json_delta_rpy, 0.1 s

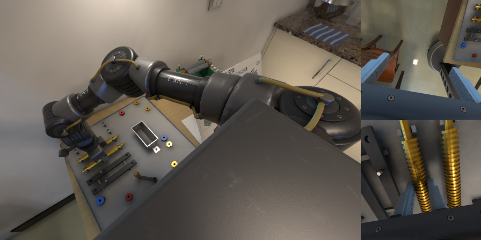R 507 40 33, 0 0 -100, 100 -1 0, 24. L 420 400 396, 0 0 -100, -17 -98 0, 110. Base. Head -42 56. Camera 103 -47 673, 42 -37 -83, -67 -74 0

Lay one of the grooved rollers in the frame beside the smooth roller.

{"right": {"position": {"x": 0.1, "y": -0.1, "z": 10.0}, "grip": 0.00}}
